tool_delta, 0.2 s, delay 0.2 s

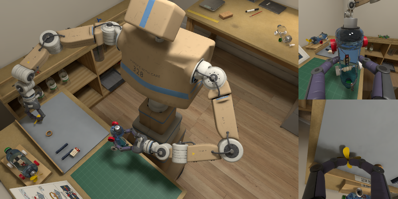R -625 1059 672, -7 97 -23, 96 0 -28, 2, tips 0 -10 129, 0 9 130. L -147 962 508, -89 21 40, 40 -4 92, 45, tips 0 33 146, 0 -28 146. Base. Camera 1087, 0 79 61, 100 0 0

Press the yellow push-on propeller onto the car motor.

R492502467500500500498t500502499i500497499 L499500500500500500485t500483496i500523493 B500500500
